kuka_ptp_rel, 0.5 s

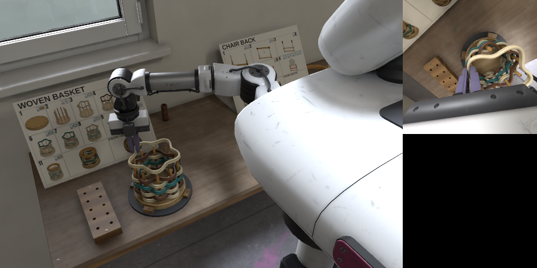R joints 22 102 -91 85 -78 90 -96, 773 208 166, 0 0 -100, -35 -94 0, 5. Torso joints 609. Base. Camera -59 389 813, 72 -36 -59, -47 -88 -5

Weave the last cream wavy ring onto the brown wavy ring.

PTP_REL {A1 0.08, A2 -1.28, A3 -1.11, A4 0.44, A5 -1.18, A6 -1.27, A7 0.15}
GRIP(0.0)
